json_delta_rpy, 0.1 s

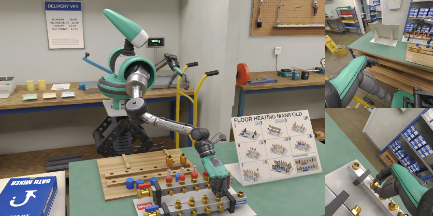R 172 -873 92, -3 -5 -100, 26 -97 4, 9, tips 15 33 124, 24 58 125, 7 56 126, -10 42 58, -22 41 52. L 336 22 263, -39 -38 -84, -66 75 -3, 96, tips 15 12 123, 21 -106 124, 4 -106 125, -13 -107 122, -28 -104 102. Base. Camera -313 -1709 724, 29 90 -31, 95 -30 1

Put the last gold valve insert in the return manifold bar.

{"right": {"grip": 0.00, "thumb": {"thumb_x": 0.0, "thumb_y": -3.2, "thumb_z": 0.9}, "index": {"index_x": 0.8, "index_y": 1.7, "index_z": 0.8}, "middle": {"middle_x": 0.2, "middle_y": 2.0, "middle_z": 1.6}}}
